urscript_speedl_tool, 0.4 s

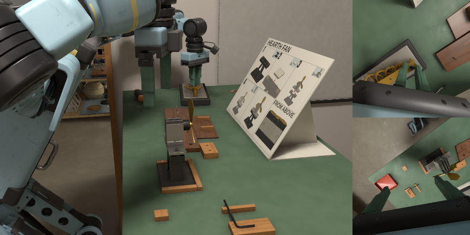R -38 184 655, 0 100 0, 21 0 98, 110. L 67 349 1357, 0 100 0, -72 0 -69, 19. Base. Camera 440, -1 34 94, 100 2 0

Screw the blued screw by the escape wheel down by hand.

speedl(in_tool([0.000, 0.000, 0.000, 0.00, 0.00, 0.00]), a=5) # right
rq_move(0) # right
speedl(in_tool([0.000, 0.000, 0.000, 0.00, 0.00, 0.01]), a=5) # left
rq_move(255) # left
set_base([0.000, 0.000, 0.000])
